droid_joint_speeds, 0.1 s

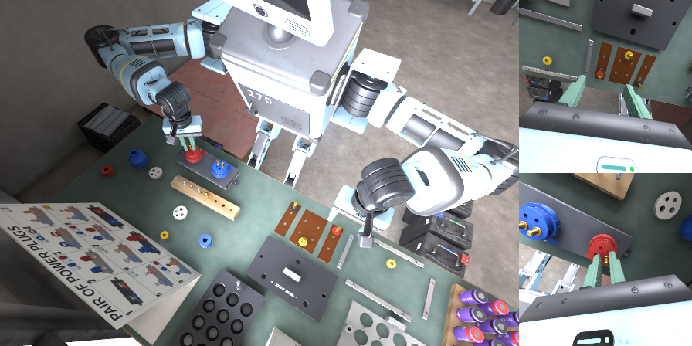R joints 117 52 -95 137 88 -87 48, 343 -190 78, 0 1 -100, 61 -79 -1, 13. L joints 124 78 -84 126 -79 100 -130, 377 360 174, -1 -1 -100, 1 -100 1, 68. Torso joints 418. Base. Camera 686 270 754, -47 -25 -85, -51 86 3

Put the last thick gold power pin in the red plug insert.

[0.26, -0.14, 0.26, -0.10, 0.45, -0.19, 0.03, 0.81, 0.00, 0.01, 0.00, 0.00, 0.00, 0.00, -0.01, 0.38, 0.000, 0.000, 0.000, 0.00]
